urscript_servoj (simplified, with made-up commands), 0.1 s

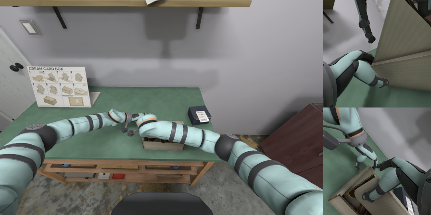R joints 54 10 -63 92 43 -106 107, 461 75 965, 12 1 -99, 99 9 12, 81, tips 13 -7 102, 18 87 105, 3 88 105. L joints 56 43 -80 68 -31 26 96, 532 102 890, 3 -42 -91, -58 73 -36, 49, tips 12 -9 105, 18 -70 105, 4 -70 105. Torso joints 354. Base. Head 1 44. Camera 92 3 1487, 70 1 -72, 1 -100 0
right: servoj([0.9426, 0.1758, -1.1012, 1.6098, 0.7500, -1.8556, 1.8673])
right: rq_move(0)
right: set_thumb([0.013, -0.007, 0.102])
right: set_index([0.018, 0.087, 0.105])
right: set_middle([0.003, 0.088, 0.105])
left: servoj([0.9707, 0.7548, -1.3927, 1.1912, -0.5450, 0.4578, 1.6683])
left: rq_move(101)
left: set_thumb([0.012, -0.009, 0.105])
left: set_index([0.018, -0.070, 0.105])
left: set_middle([0.004, -0.070, 0.105])
set_torso([0.354])
set_base([0.000, 0.000, 0.0000])
set_head([0.0124, 0.7646])

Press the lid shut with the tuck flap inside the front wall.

right: servoj([0.9221, 0.1766, -1.1227, 1.6174, 0.7024, -1.8496, 1.8995])
right: rq_move(4)
right: set_thumb([0.012, -0.004, 0.103])
right: set_index([0.018, 0.087, 0.106])
left: servoj([0.9707, 0.7560, -1.3928, 1.1947, -0.5457, 0.4573, 1.6673])
left: rq_move(102)
left: set_thumb([0.013, -0.009, 0.105])
left: set_index([0.019, -0.069, 0.105])
left: set_middle([0.004, -0.070, 0.106])
set_base([0.000, 0.000, -0.0002])
